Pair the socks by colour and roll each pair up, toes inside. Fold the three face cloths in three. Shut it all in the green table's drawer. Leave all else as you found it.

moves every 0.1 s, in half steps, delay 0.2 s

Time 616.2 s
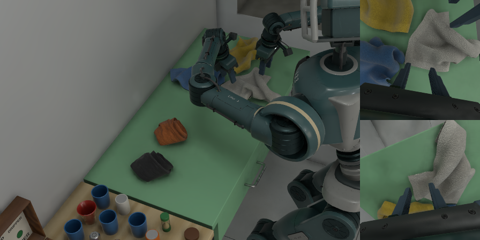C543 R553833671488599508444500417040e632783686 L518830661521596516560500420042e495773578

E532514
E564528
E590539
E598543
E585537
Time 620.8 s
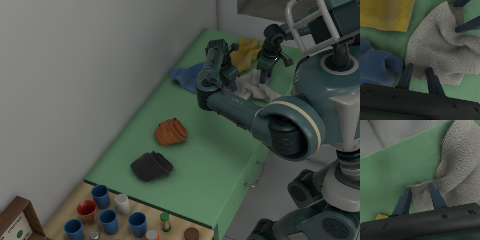C543 R553844671488599507444499417040e633786685 L519844664520597516561500420031e500780582

hold
L500504500500500500497
hold
L498506499500500500497
hold
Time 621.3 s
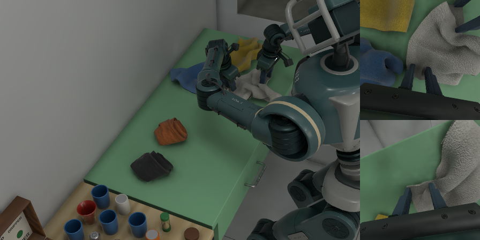C543 R553844671488599507444499417040e633786685 L520844664520597516560500420023e500781582

L497506501498500499497
hold
L500506500500500500497
hold
L500504500500500500497
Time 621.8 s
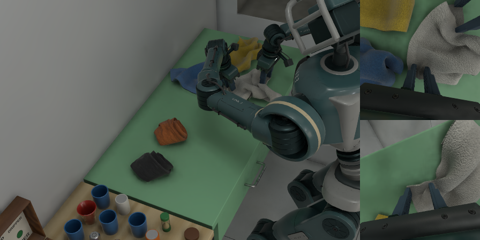C543 R553844671488599507444499417040e633786685 L519844664521597516560500420018e500781582

hold
L500506500500500500497
hold
L500504500498500499497
hold
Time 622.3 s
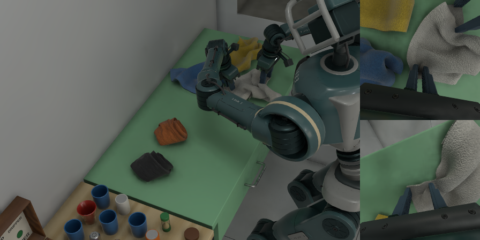C543 R553844671488599507444499417040e633786685 L519844664521597516560500420011e500781581

L499506502500500500497
hold
hold
hold
hold
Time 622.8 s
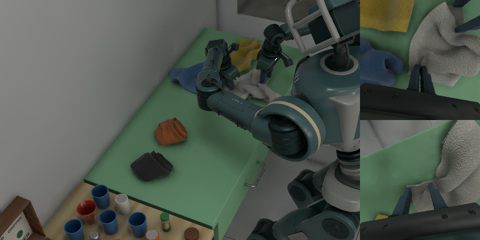C543 R553844671488599507444499417040e633786685 L520844664521597516560500420005e500781582

L498506499500500500506
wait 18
R500506500497500501500 L499506502497500501490
R500506500493498505500
R502504501487498507500 L498504499500500500500
R502502501484498509500
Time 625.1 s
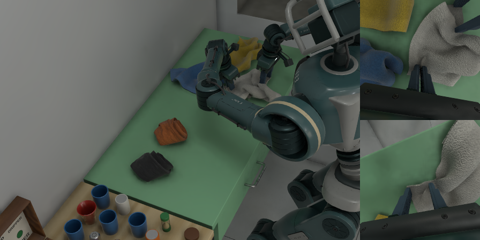C543 R553844671487599506444498417040e633786685 L519844664521597515560500420005e500781582

R502500501483498511500
R502498501484498509500
R500498500486498508500 L500506500
R500498500489498508500
hold
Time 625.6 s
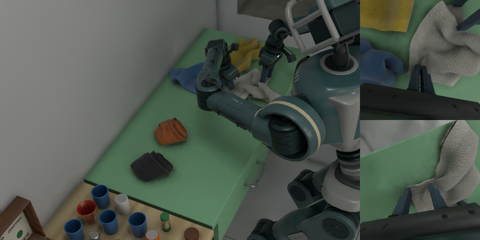C543 R554844671479597492447482417040e640785684 L519844664521597516560500420004e500781581

hold
hold
L498502499e499492502
L496496498
L495490497
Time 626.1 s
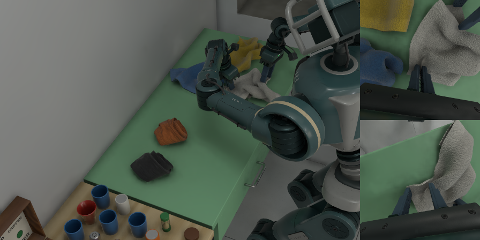C543 R554843671475596488448476418040e642785683 L519844664521597516560500420004e500781582

L493480496
L490478493
L487482491
L485486490499500502500
L483486489498502504500
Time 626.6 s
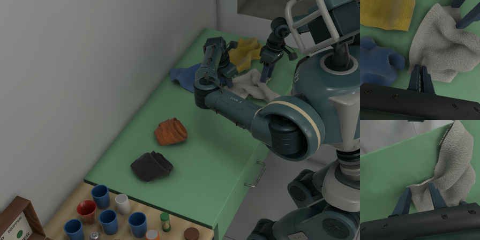C543 R554843671476596488448476418040e642785683 L518841663521597516560500420004e498778580

L482488488496504503500
L478490486
L476492485499502502500
R500502500 L477492483498504504500
L477494483
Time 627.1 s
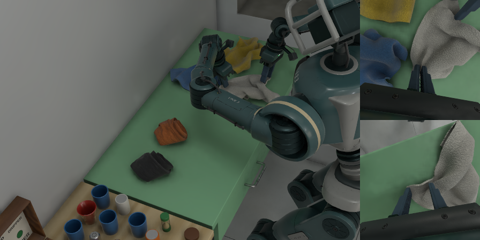C543 R554843671476596488448476418040e642785683 L513837659519597514559500419004e495776578

L476498485499502502500
L483498489499502502500
L490500493
L495500497
hold
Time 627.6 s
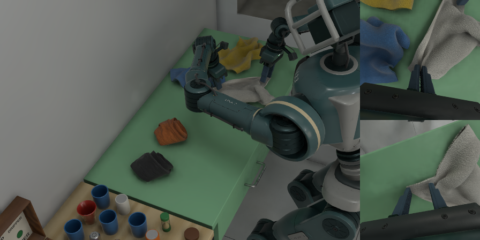C543 R554843671476596488448476418040e642785683 L507836655518598512556500417004e491774574

hold
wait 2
R500502500503498499500 L502502501
R501504498505496496500 L504502502499502502500
R501506498508494493500 L504504502
R501506498511492492500 L505504503
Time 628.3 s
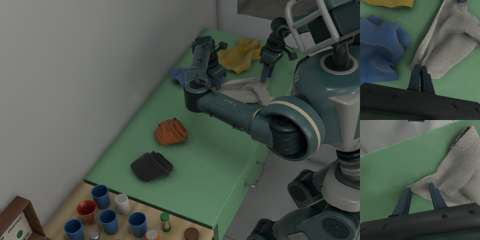C543 R554843671476596488449477417040e642785683 L507836655517598512556500417004e491775574

R501506498514492492500 L507506504
R499506497514492492500 L507506504501502498500
R499506497514492492500 L508506502
R499506497514492492500 L508506502
R499506497511492492500 L507504504
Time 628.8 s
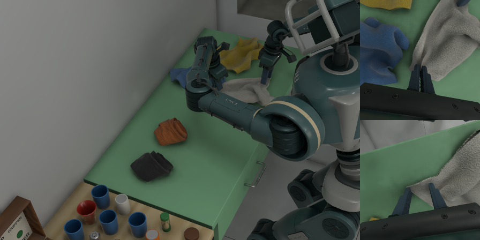C543 R554844670483599497453490412040e637786684 L508837656517598512555500417004e492775575

R501504498507494495500 L505502503
hold
R500504500
L500502500
hold
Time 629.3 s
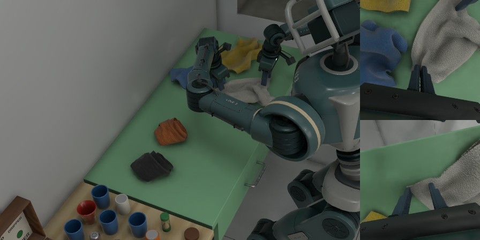C543 R554845670489599505458500409040e633787685 L510838656518598512555500417004e492776576

hold
hold
R500504500500500500497
hold
R500504500500500500497
hold
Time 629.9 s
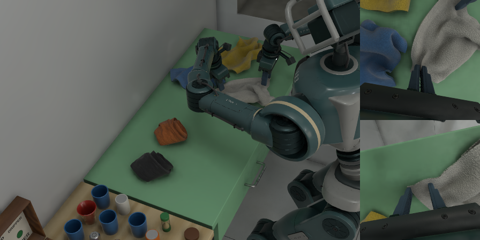C543 R554845670489599505458500409038e633787685 L510838656518598512555500416004e493776576

R500504500500500500497
hold
R500504500500500500497
hold
R500504500501500498497
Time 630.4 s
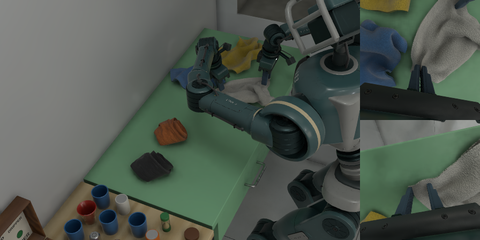C543 R554845670489599505458500409030e633787685 L510838656518598512555500416004e493776576

hold
R500504500500500500497
hold
R500504500500500500497
hold
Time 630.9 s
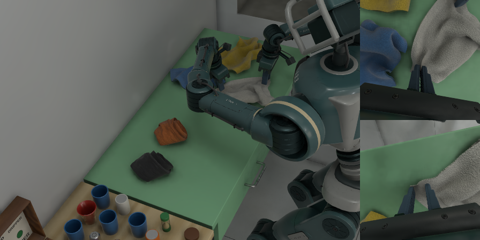C543 R554845670489599505458500409024e633787685 L510838656518598512555500416004e492776576

R500504500500500500497
hold
R500504500500500500497
hold
R500504500500500500497
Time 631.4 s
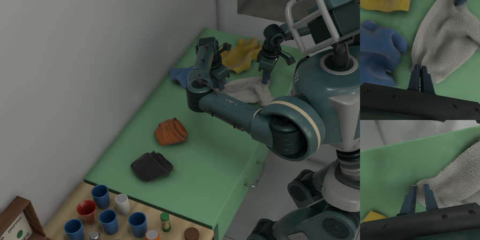C543 R554845670489599505458500409017e633787685 L510838656518598512555500416004e493776576

hold
R500504500500500500497
hold
R502504501500502500497
hold
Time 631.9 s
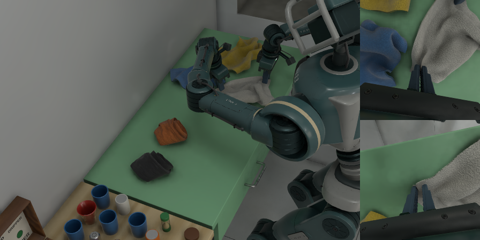C543 R554845670489599505458500409012e633787685 L510838656518598512555500416004e493776576

R500504500500500500497
hold
hold
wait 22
R502502501501498498500 L500496500499502502500
R502496501501496498500 L501494498
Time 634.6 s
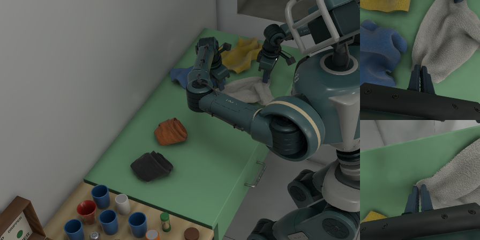C543 R554845670488599505458500409007e633787685 L510838656518598512555500416004e493776576

R500484500501492498500 L500488496501500503500e495486497
R497472501503490499490 L499482493500500504500e492478493
R498460499503486499500e495484504 L501474489502500505500
R501452498504482497500 L500470487501500507500
R499444497505476498500 L500462484501500510500
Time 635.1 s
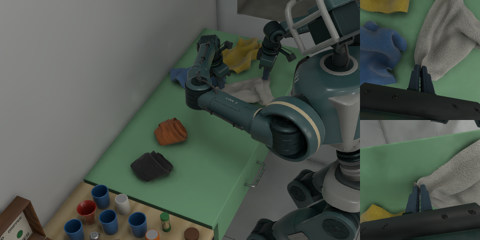C543 R554840670489599506464502407004e633786685 L510835655515598512554502416004e492773575

R497444496507472499500 L503462479501500510500
R497442496508472498500 L502458476501498510500
R498446495508472498500 L503460474501496510500
R498450492508470498500 L502460471504494509500
R497454489508470498500 L504462468505492507500
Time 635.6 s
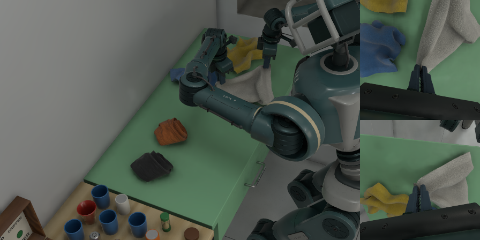C543 R554825669489599510487508401004e631780686 L510824649506599514555508417004e488765571

R494456485508472498500 L503462465503490506500
R493460483508472498500 L501464464503488506500
R492462482510470499500 L502466462503488506500
R491464479510470499500 L503466461502490508500
R490466476507472499500 L504466459502490508500
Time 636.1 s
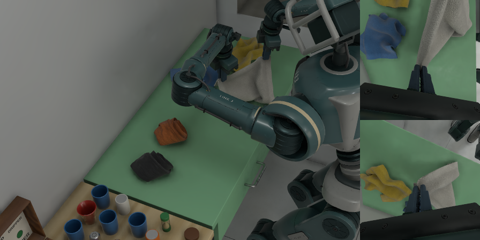C543 R552813665487598515515517403004e627775687 L511813640497598518561516423004e483757563

R490468476507472499500 L504468459503490506500
R489468478510470499500e477476501 L504468459503490506500
R491468479510470499500e479468500 L504470459502488508500
R491470479509470500500e487466500 L506470460504486509500e499484486
R488472480508472502500e489474499 L508470461504486509500e500468475
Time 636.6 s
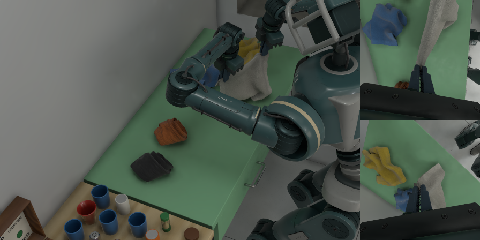C543 R550803659484597519541525412004e620771688 L512804629488597521567523430004e480750554

R488472480507472504500 L507472458502486508500e504460475
R488472480507470504500 L508472456502484508500
R487472482509470505500 L511472458502482508500
R487474482508472507500 L511472458503482511500
R488476480508472507500 L511474458503484511500
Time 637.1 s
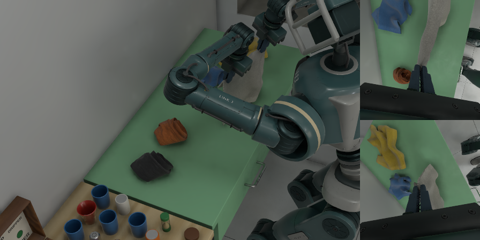C543 R547796654476595521563532429004e617764687 L514796617477595522574531441004e480742547

R488478480507472504500 L510476460502486508500
R489482483507476504500 L510480465501486507500
R492484486505480503500 L510484469501488507500
R494488490505484503500 L509488475502490505500
R493492492504488502500 L506490481503492504500
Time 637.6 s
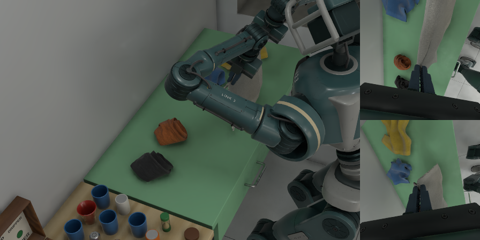C543 R543790648466592521576540449004e614762687 L517790607466592520579539453004e482734544

R495494493502492501500 L505494487501494503500
R497496496502494501500 L502496492
hold
hold
L500500500
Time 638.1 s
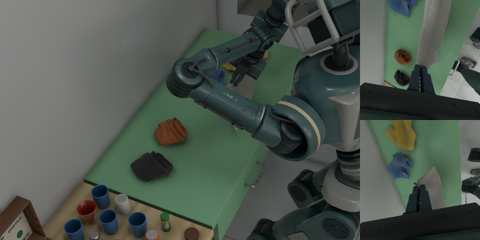C543 R542788647463591520580542458004e613761687 L519788603463591520580542457004e483731543

hold
hold
hold
hold
hold
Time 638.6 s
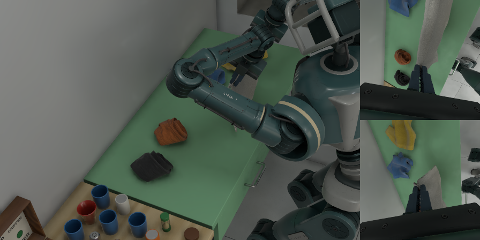C543 R542788647463591520580542458004e613761687 L519788603463591520580542457004e483731543

E508496
E528486
E549475
E557472
E543479
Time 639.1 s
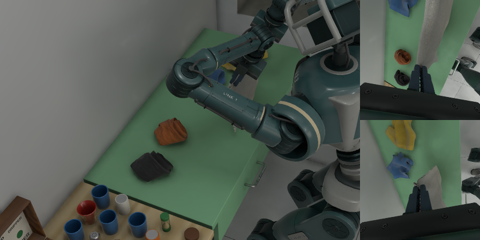C543 R542788647463591520580542457004e613761687 L519788603463591520580542457004e483731543

hold
hold
hold
hold
hold
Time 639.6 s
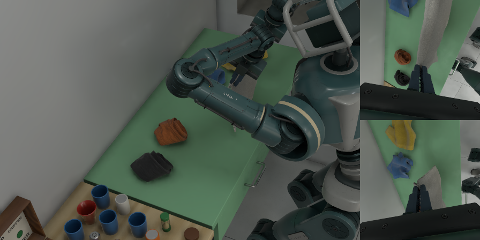C543 R542788647463591520580542457004e613761687 L519788603463591520580542457004e483731543

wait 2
R501500499 L501500499
R504500498 L503500497
R507500495500500497500 L508500494499500499500
R511502491497500494500 L511502491498500496500
R514504488497500494500 L514502488497498494500
R516504488497500492500 L515504487495498493500
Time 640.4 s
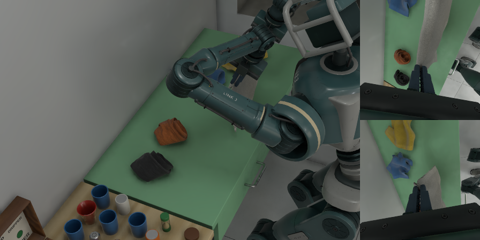C543 R543788646464591520580541457004e613761687 L520788602463591519580541457004e483731543

R522506485495500490500 L521506484495500490500e500500497
R522508482495500490500 L523508481494500489500e498500496
R525512479494500489500 L525510479494500489500e497504497
R529514478494500486500e501486499 L529516478494500486500e496508499
R531518475494500486500e507476498 L530520473492500485500
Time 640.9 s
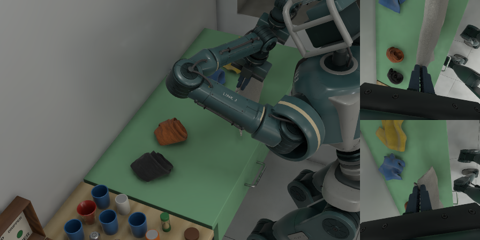C543 R548789642470594516583534456004e612760687 L525789598470594516583534456004e483732542

R530522473494500486500e503486500 L529522472492500488500
R526528475492500488500 L526526475494498489500
R519530482494500489500 L519530482494500489500
R500530497 L501530496497500494500
R481530509501500501500 L482530508500500500500
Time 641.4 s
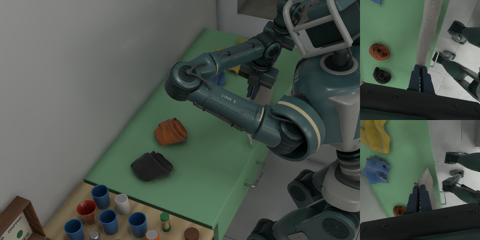C543 R556795635482598510586521454004e612758686 L532795591481598510587521455004e482734543

R472530515502500504500 L471528514502500504500
R468528517503500506500 L467528516503500506500
R468528517503500506500 L468528517503500506500
R470528515503500506500 L470530515503500506500
R472528515503500506500 L471528514503500506500
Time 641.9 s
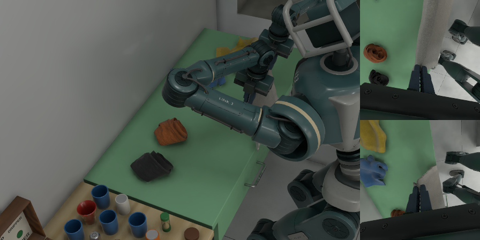C543 R551803637482598510586521454004e611763687 L528803593481598510586521454004e479740542

R472528515503500506500 L471528514503500506500
R471528517505500507500 L472528515502500507500
R472528515505500507500 L472528515502500507500
R472528515503500506500 L471528514505500507500
R472528515503500506500 L471528514505500507500
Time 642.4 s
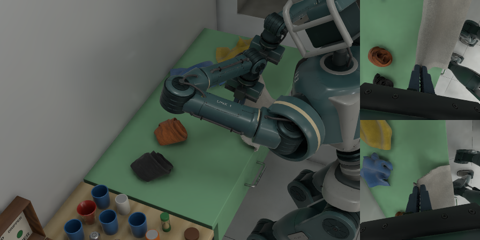C543 R543811641476596513585527455004e609768687 L520811597476596512585527455004e477745542

R472528515505500507500 L471528514503500506500
R471528517505500507500 L472526515503500506500
R471528517503500506500 L471528514503500506500
R472528515503500506500 L471528514503500506500e499510501
R472528515503500506500 L470526515503500506500
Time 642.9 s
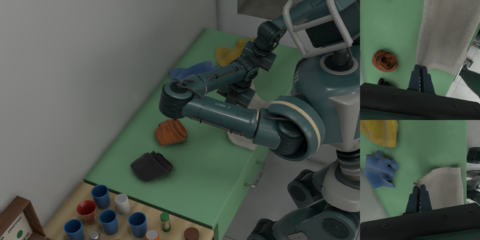C543 R535819646471594516583533455004e608773686 L512819602471595515584533456004e476750542

R471526517503500506500 L471526514503500506500
R471528517 L471528514502500504500
R471528514502500504500 L471528514502500504500
R470526515503500506500 L470528515503500506500
R471526517503500506500 L472526515503500506500
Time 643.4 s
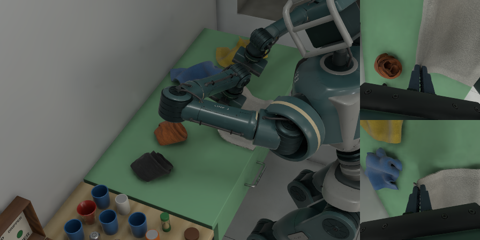C543 R527827650468593518582537456004e605777685 L504827606467593518582537456004e475754542

R472526515503500506500 L471524514
R475524515 L474524514502500504500
R477520514503500503500 L475520512
R479516511 L479518511
R482514508 L482514508
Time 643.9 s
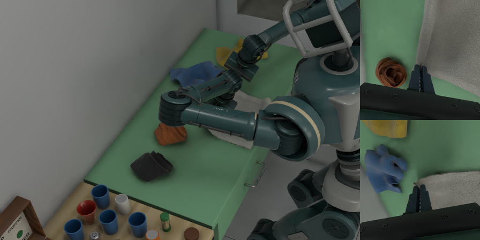C543 R519834654464591519580541457004e602781684 L496834610464591519580541457004e474758543

R486512509 L485512508
R488510508 L486510506
R490508505 L490508505
R493506505 L494504503
L496502502
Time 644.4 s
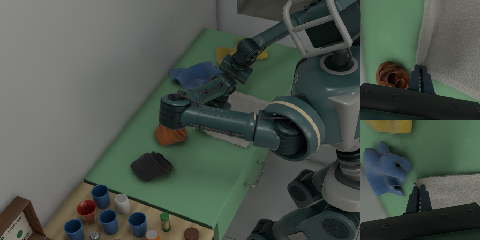C543 R514838657463591520580542457004e600783683 L491838613463591519580542457004e474761543

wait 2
L500500500
hold
E500501
E500514
E500532
E500543
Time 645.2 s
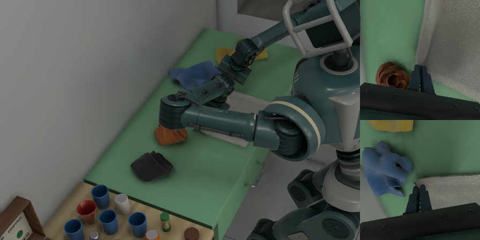C543 R513838657463591520580542457004e599783683 L490838613463591520580542457004e474761543

E500535
hold
hold
hold
hold
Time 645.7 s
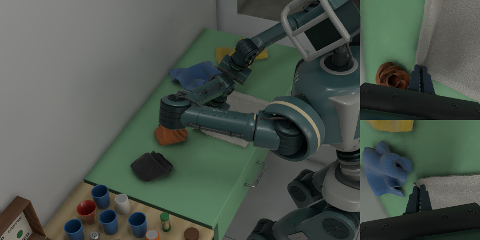C543 R513838657463591520580542457004e599783683 L490838613463591520580542457004e474761543

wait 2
R499502501499500499500 L500502500
R499506501 L500506500499500499500
R500510500497500494500 L499510499497500494500e500498500
R501512499495500490500 L500512500495498490500
R500512500495500487500 L500512500494500489500
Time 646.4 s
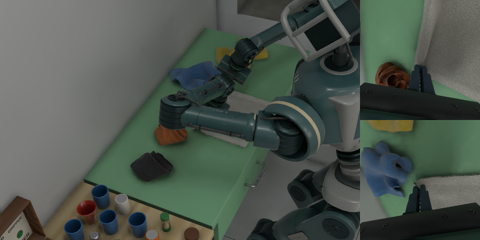C543 R513839657464591519580541457004e599783683 L490839613464591519580541457004e474762543

R499514501495500487500 L500514500492500488500
R500512500492500488500 L499510499494500486500
R501510501492500488500 L500508500494500486500
R500506500494500486500 L500508500492500488500
R500506500494500486500 L501508499492500488500
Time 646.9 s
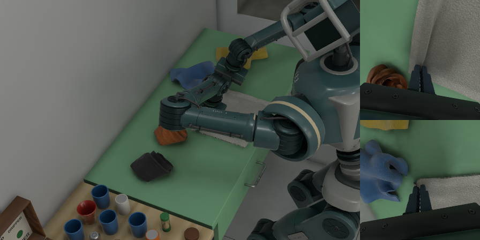C543 R513842657474596514584530455004e595783681 L490842613474595514584530455004e474763543

R500506500494500486500 L499506499492500488500
R500506500494500486500 L499506499491500486500
R501506501494500486500 L499508499492500485500
R501506501494500486500 L499508499494498486500
R500506500494500486500 L499506499492498488500
